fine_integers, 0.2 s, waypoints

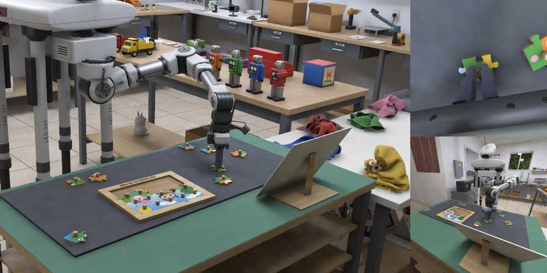R 694 150 31, 1 -1 -100, 70 -72 1, 10. Base. Camera 1732 -1289 750, -57 75 -33, 78 62 5
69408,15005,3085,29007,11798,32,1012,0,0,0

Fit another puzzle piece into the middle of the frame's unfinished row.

69406,15005,3486,28999,11802,56,0,3,-1,-1
